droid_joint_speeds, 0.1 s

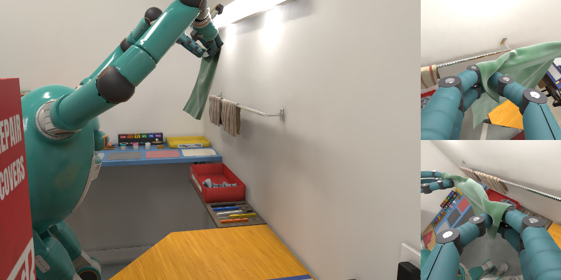R joints 117 83 -43 72 -47 86 -86, 535 -244 1331, 34 81 -49, 67 -57 -48, 0, tips 0 -5 146, 12 4 147, -12 4 147. L joints 155 59 -82 93 -80 62 -32, 529 -30 1328, 66 -49 -56, -44 -87 24, 0, tips 0 6 147, 12 -4 148, -12 -3 148. Torso joints 415. Base. Camera 311 -1525 1276, 17 97 -18, 99 -17 0

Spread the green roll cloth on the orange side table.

[0.03, -0.03, 0.00, -0.02, -0.02, 0.02, 0.02, 1.00, 0.000, 0.000, 0.000, 0.000, 0.000, 0.000, 0.000, 0.000, 0.000, -0.01, 0.00, 0.03, -0.05, 0.02, 0.03, -0.06, 1.00, 0.000, 0.000, 0.000, 0.000, 0.000, 0.000, 0.000, 0.000, 0.000, 0.000, 0.000, 0.000, 0.00]
